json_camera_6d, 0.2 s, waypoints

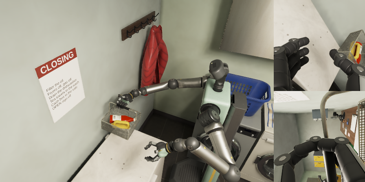R -156 110 1550, -59 39 -71, -7 85 53, 18, tips 0 -21 145, 23 -21 99, 0 14 147, -23 13 146. L 71 403 1246, -78 36 51, -21 -92 32, 42, tips 0 30 145, 23 -29 147, 0 -29 147, -23 -29 147. Camera 2244, 1 -80 -59
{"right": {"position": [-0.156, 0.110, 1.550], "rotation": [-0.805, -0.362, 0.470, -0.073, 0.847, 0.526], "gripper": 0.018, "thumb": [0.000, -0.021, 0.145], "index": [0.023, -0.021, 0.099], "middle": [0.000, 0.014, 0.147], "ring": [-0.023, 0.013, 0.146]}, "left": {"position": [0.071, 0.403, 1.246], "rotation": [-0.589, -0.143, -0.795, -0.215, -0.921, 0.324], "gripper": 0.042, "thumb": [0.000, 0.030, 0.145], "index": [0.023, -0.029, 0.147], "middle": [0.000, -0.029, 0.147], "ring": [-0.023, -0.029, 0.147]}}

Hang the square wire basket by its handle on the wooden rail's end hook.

{"right": {"position": [-0.155, 0.080, 1.526], "rotation": [-0.798, -0.368, 0.477, -0.069, 0.843, 0.534], "gripper": 0.003, "thumb": [0.000, -0.022, 0.145], "index": [0.023, -0.021, 0.099], "middle": [0.000, 0.007, 0.146], "ring": [-0.023, 0.004, 0.143]}, "left": {"position": [0.072, 0.374, 1.224], "rotation": [-0.593, -0.138, -0.793, -0.218, -0.921, 0.323], "gripper": 0.042, "thumb": [0.000, 0.030, 0.145], "index": [0.023, -0.029, 0.147], "middle": [0.000, -0.029, 0.147], "ring": [-0.023, -0.029, 0.147]}}
